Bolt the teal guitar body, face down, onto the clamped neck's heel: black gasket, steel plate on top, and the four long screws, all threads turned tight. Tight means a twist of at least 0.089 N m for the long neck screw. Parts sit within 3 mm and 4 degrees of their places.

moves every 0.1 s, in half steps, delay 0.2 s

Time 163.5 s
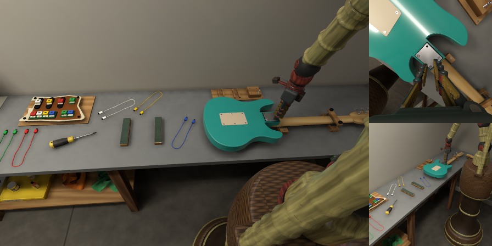C552 R618680409500600500555500583018e607520358

R501496494500378500500
R501498494500378500500
R501498496500378500500
R503496496500378500500
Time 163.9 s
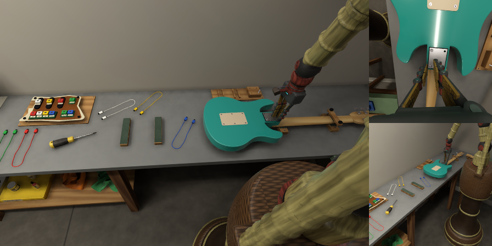C552 R618680408500600500470500595018e607520358

R503496496500378500500
R503496496500378500500
R504498499500378500500
R504498499500378500500
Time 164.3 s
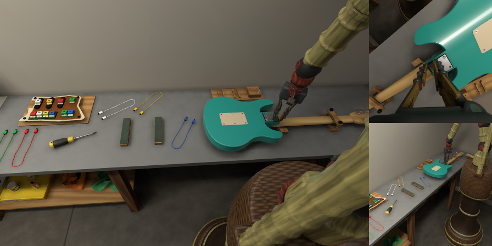C552 R619680408500600500407500536018e607520358

R502498498500376500500
R502496500500376500500
R502496502500378500500
R500496502500378500500
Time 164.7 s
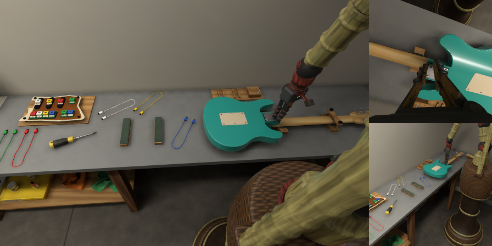C552 R619680408500600500409500459018e607520358

R500498502502378500500
R500498502502378502500
R500498502500378500500
R500498502500378500500
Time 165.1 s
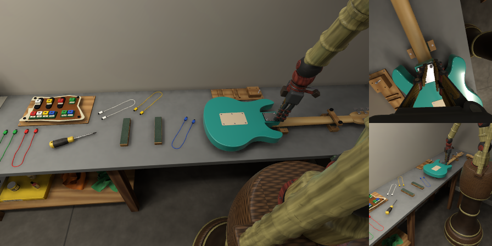C552 R620680409500600500486500401018e608520358

R497500504500378500500
R497502504502386500483
R498500502502426500500
hold
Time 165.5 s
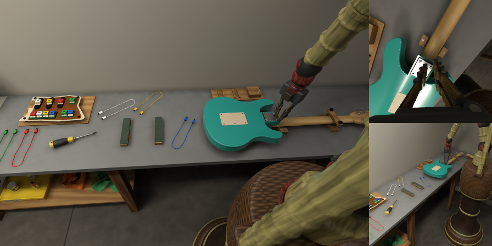C552 R620681410500600500569500427018e608521359

R500496498500496500500
hold
hold
hold
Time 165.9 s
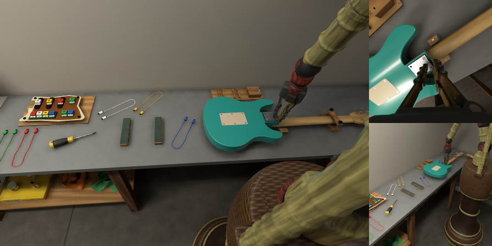C552 R619681410500600500588500453014e608521359

hold
hold
hold
hold
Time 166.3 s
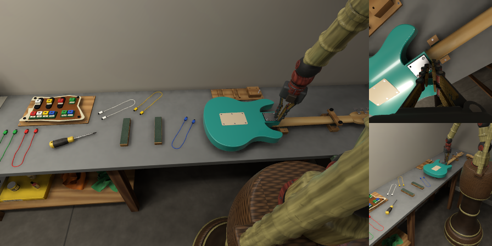C552 R620681410500600500589500453008e608521359

hold
R501496496500550500500
R503496494500600500500
R503496494500622500500
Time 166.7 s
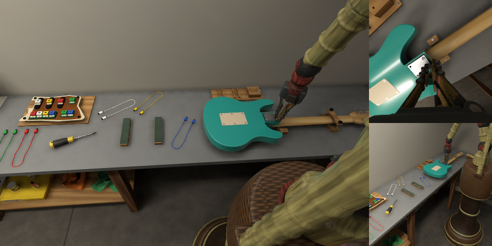C552 R620681410500600500589500454007e608521359

R501496494500624500500
R499496494500624500500
R497496493500624500500
R497496493498624500500
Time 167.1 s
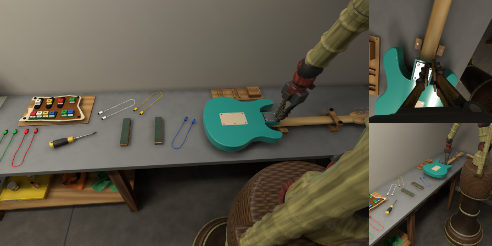C552 R621681409499600500539500408007e608521359

R495496495498622500500
R495496495500622500500
R493496497500624500500
R492496498500624500500
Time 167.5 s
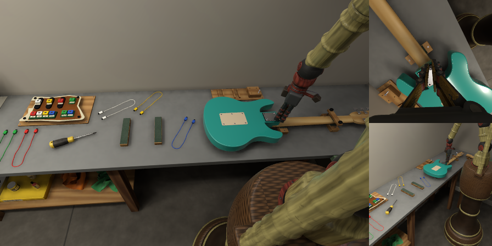C552 R621681407500600500452500412007e608521358

R492496500500624500500
R494496501502624500500
R493496503502624500500
R495496503500624500500
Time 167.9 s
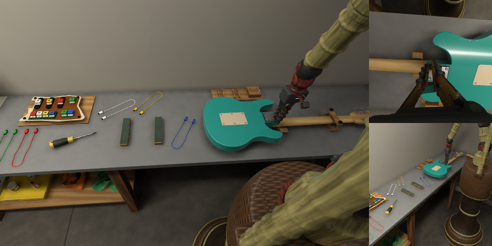C552 R619681406500600499402500482007e607520358

R495496505500624500500
R497496506502624498500
R499496506502622498500
R499496506500622500500
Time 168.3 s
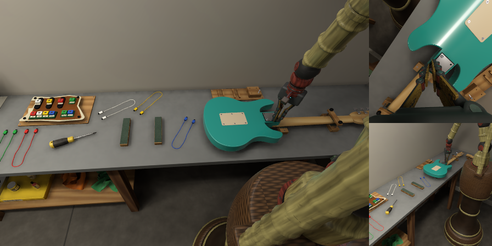C552 R618681407499600499425500566007e607520359

R501496506500624500500
R503496507500622498500
R503496505500622498500
R506496503500622498500
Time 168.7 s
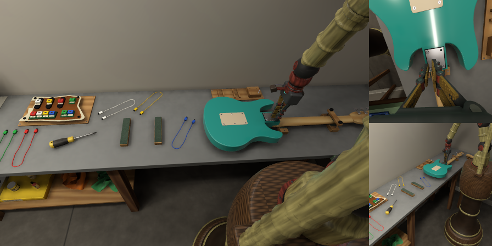C552 R617681409499600499517501599008e606521359

R506496503500622498500
R506496501500622498500
R506496499500614498510
R502496498500572500500
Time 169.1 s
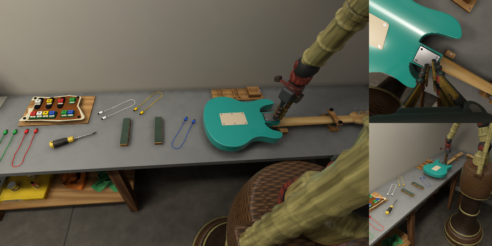C552 R618681410499600500581501558008e607521360

R500496498500528500500
hold
hold
hold
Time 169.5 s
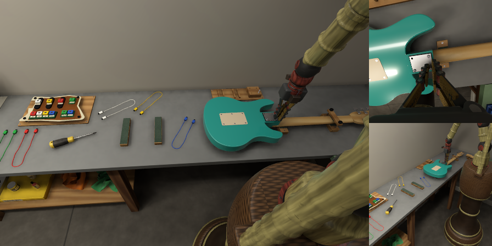C552 R619681410499600500600501495009e608521360

R498496498500490500500
R499492494500450500500
R498488491502406500500
R496490491502382500500
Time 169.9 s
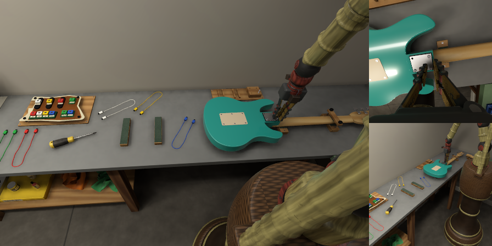C552 R619681410499600500600501496018e607521360

R495494493500378500500
R497498495500378500500
R499498496500378500500
R499498494500378500500
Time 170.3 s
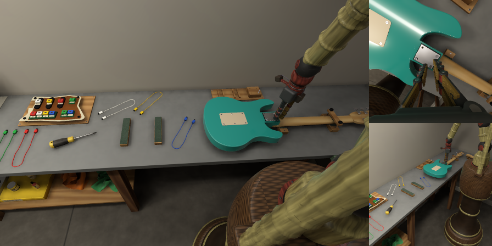C552 R618680409500600500573500569018e607520358

R499496494502378500500
R501496494502378500500
R503496494500378500500
R503498494500378500500
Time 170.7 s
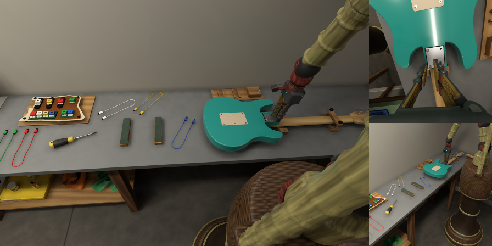C552 R618680408500600500492500600018e607520358

R503498496500378500500
R503496496500376500500
R503496496500376500500
R502496498500378500500
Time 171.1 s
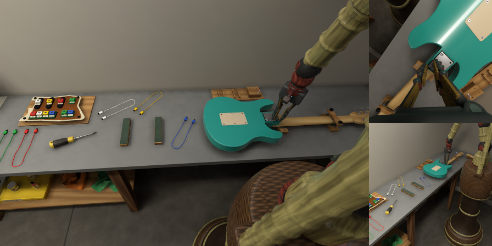C552 R619680408500600500417500556018e607520358

R502498498500378500500
R502498500500378500500
R502498500500378500500
R502496500502378500500
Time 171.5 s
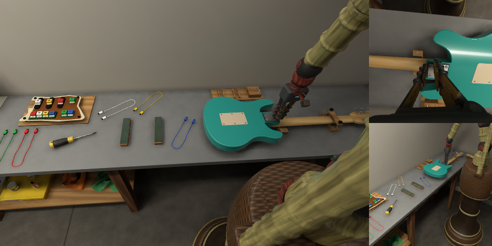C552 R619680408500600500405500469018e607520358

R502496500502378500500
R500496502500378500500
R500498502500378500500
R499500504500378500500
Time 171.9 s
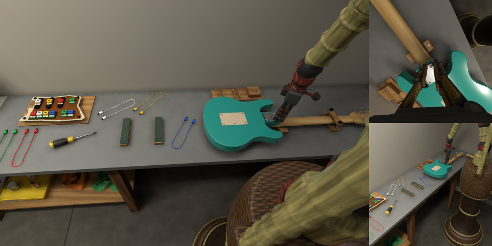C552 R620680408500600501464500407018e608520358

R499502504502378500500
R499502504502376500500
R498502502500386500482
R498500500500428500500
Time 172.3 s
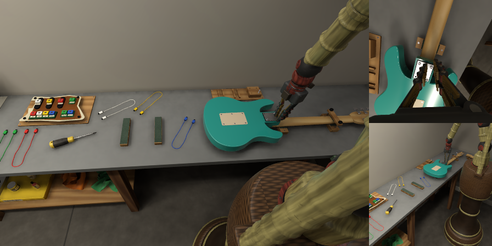C552 R620681410500600500551500414018e608521359

R498498498500472500500
hold
hold
hold
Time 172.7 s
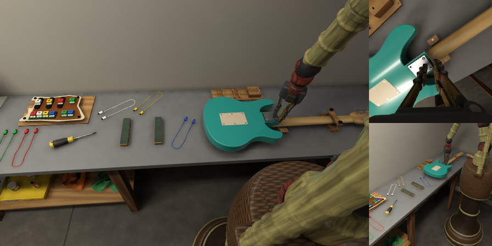C552 R620681410500600500588500453018e608521359

hold
hold
hold
hold
hold
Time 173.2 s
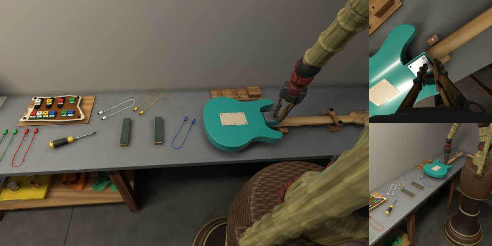C552 R620681410500600500588500453015e608521359

R498496500
hold
hold
hold
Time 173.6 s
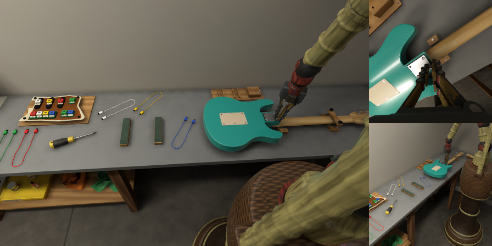C552 R620681410500600500588500453008e608521359

hold
R500496498500550500500
R503496496500600500500
R503498494500622500500
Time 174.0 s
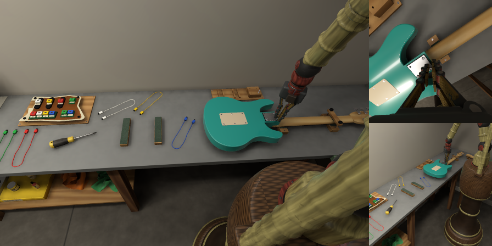C552 R620681410500600500589500453007e608521359

R501498494500624498500
R499496494500624498500
R499498494500624500500
R497498493500624500500
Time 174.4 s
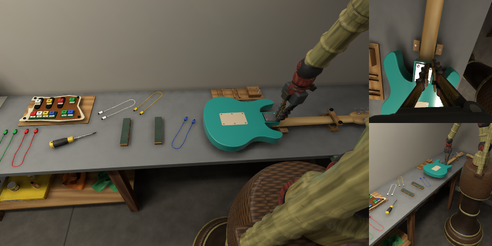C552 R621682409500600500518500402007e608521359

R495496495500624500500
R495496495500624500500
R494496497500624500500
R492496498500624500500
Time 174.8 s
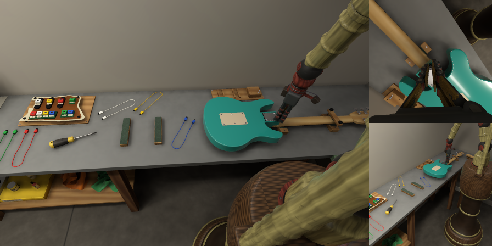C552 R620682407500600500443500418007e608521358

R492496498500624500500
R494496501502622500500
R493496503502622500500
R493496503502624500500
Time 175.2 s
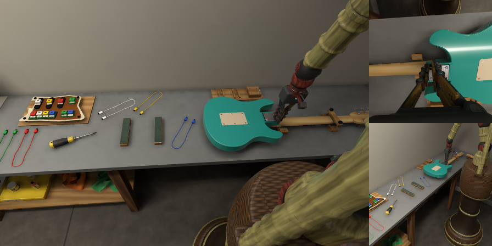C552 R619682406500600500400500505007e607521358

R495496505502624500500
R497496506500624500500
R497496506500622500500
R499496506502622500500
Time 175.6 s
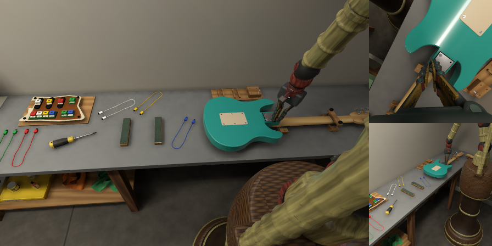C552 R617682407500600500442500581007e607521358

R501496506502622498500
R501496506500622498500
R503496505500622498500
R503496505500622500500
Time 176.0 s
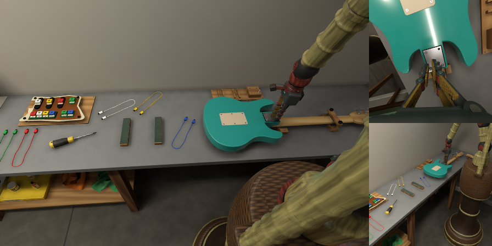C552 R617682409500600500528500596007e606521359

R506496503500622500500
R506496501500622498500
R506496501500614498510
R502496498500572498500
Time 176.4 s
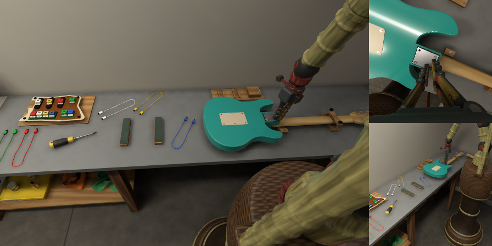C552 R618682410499600500592501539007e607521360

R500496498500528500500
hold
hold
hold
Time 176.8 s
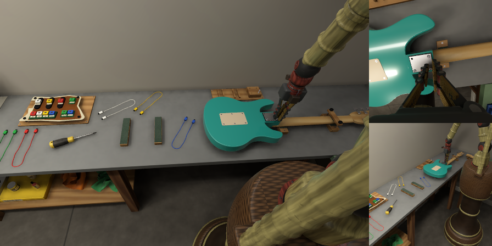C552 R619682410499600500600501495013e607522360

R498496498500492500500
R497490493500450500500
R498486491502404500500
R496488491502382500500
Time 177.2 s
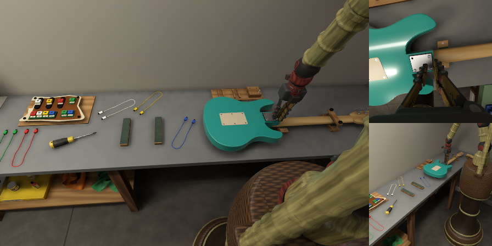C552 R619682410499600500600501502018e607521360

R497494493500378500500
R497498495500378500500
R499498496500378500500
R499496494500378500500
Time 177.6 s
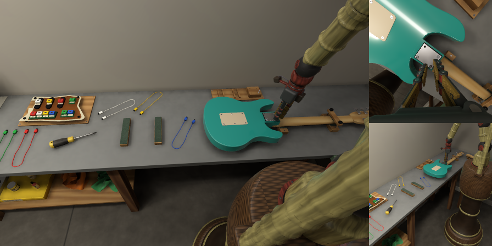C552 R618680409500600500564500576018e607520358

R499496494500378500500
R501496494502378500500
R501498494502378500500
R503498494500378500500
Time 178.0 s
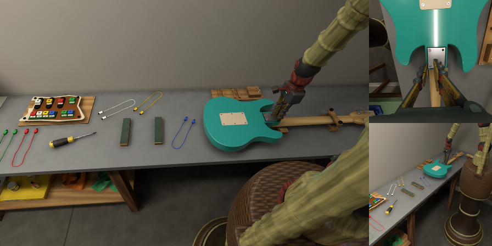C552 R618680408500600500481500598018e606520358

R503498496500378500500
R502496498500378500500
R503496496500376500500
R505496497500376500500
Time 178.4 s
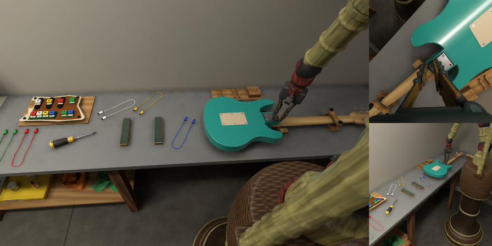C552 R619680408500600501411500546018e607520358

R504498499500378500500
R502498500500378500500
R502496500500378500500
R502496502502378500500
